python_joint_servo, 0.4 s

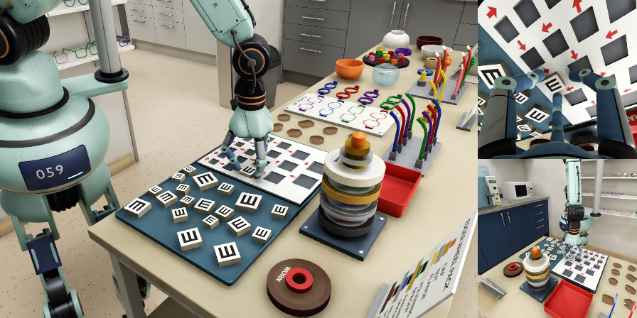R joints -45 40 102 -11 33 6, 334 362 29, 0 0 -100, 68 74 -1, 45, tips 0 -31 146, 25 15 146, -27 16 147. Torso joints 275. Base. Camera 905 -59 485, -70 48 -52, 57 82 -2
arm.servo_j([-0.787, 0.705, 1.778, -0.183, 0.574, 0.108])
arm.gripper.move(0.045)
arm.move_thumb(0.000, -0.031, 0.146)
arm.move_index(0.025, 0.015, 0.146)
arm.move_middle(-0.027, 0.016, 0.147)
torso.move(0.275)
base.move(0.000, 0.000, 0.000)

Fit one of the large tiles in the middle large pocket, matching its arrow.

arm.servo_j([-0.788, 0.666, 1.785, -0.175, 0.605, 0.099])
arm.gripper.move(0.049)
arm.move_thumb(0.000, -0.033, 0.146)
arm.move_index(0.029, 0.017, 0.147)
arm.move_middle(-0.029, 0.017, 0.147)
